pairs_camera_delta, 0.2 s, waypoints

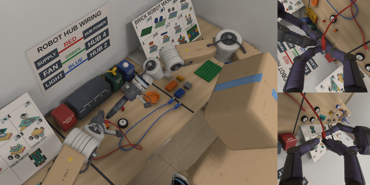R -107 83 1080, -69 71 10, -1 13 -99, 16, tips 0 -18 144, 0 14 144. L -135 106 1075, 3 -12 99, -11 99 12, 6, tips 0 12 146, 0 -11 146. Base. Camera 1152, -1 -62 -78

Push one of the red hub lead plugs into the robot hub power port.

R: position x=-4 y=+12 z=+2 rotation rx=-0.1 ry=-0.3 rz=+0.2 grip=-5 thumb thumb_x=+0 thumb_y=+4 thumb_z=-1 index index_x=+0 index_y=-6 index_z=-2 | L: position x=+0 y=+0 z=+0 grip=-6 thumb thumb_x=+0 thumb_y=-9 thumb_z=-4 index index_x=+0 index_y=+13 index_z=-5 | base forward=+0 left=+0 turn_left=+0.0
